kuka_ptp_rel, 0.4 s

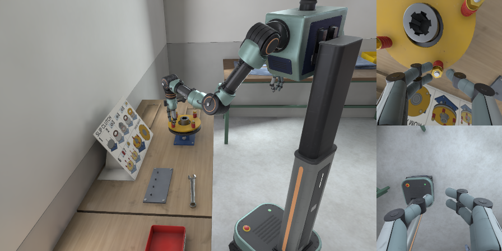R joints -8 28 121 29 -109 105, 362 -322 1040, 0 0 -100, 0 -100 0, 22, tips 0 -20 145, 12 19 146, -12 19 147. L joints 19 21 80 21 -97 -23, 523 378 998, 4 -2 -100, -94 34 -5, 23, tips 0 20 145, 12 -19 147, -12 -19 147. Torso joints 931. Base. Camera -561 1053 1699, 70 -51 -50, -60 -80 -4

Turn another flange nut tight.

R: GRIP(21.9)
L: PTP_REL {A1 0.23, A2 -1.84, A3 0.44, A4 -4.45, A5 -0.76, A6 49.07}
L: GRIP(23.3)
